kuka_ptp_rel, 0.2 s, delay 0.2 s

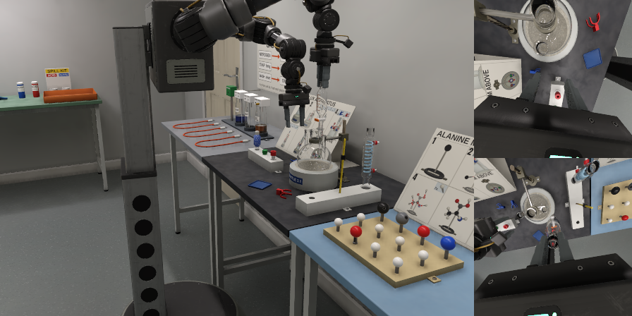R joints 117 17 -114 102 -69 22 -15, 519 -137 397, 0 0 -100, 15 -99 0, 20. L joints 89 11 -107 97 -65 -3 86, 496 46 219, 2 -14 -99, -100 -3 -2, 48. Torso joints 877. Base. Camera -139 -1505 601, 24 92 -30, 97 -25 -1

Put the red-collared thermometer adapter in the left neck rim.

R: PTP_REL {A1 0.22, A2 -1.27, A3 0.02, A4 -1.79, A5 -0.28, A6 0.91, A7 -0.49}
R: GRIP(13.8)
L: PTP_REL {A1 -1.77, A2 2.74, A3 -3.45, A4 2.38, A5 0.87, A6 -3.08, A7 -3.24}
L: GRIP(53.1)
SET_torso({t1 -3.3})
